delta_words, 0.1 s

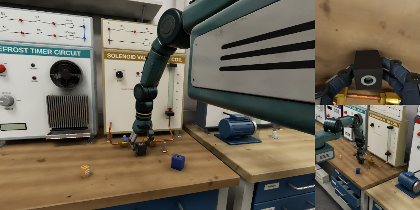R -57 281 591, -7 99 11, -89 -1 -47, 26, tips 0 -20 121, 10 21 123, -10 21 123. Camera 313, 1 18 98, 100 -3 0

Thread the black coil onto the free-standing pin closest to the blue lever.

R right 1 down 8 near 1 tipaway 0 close 15t500523489i500480493m500480493
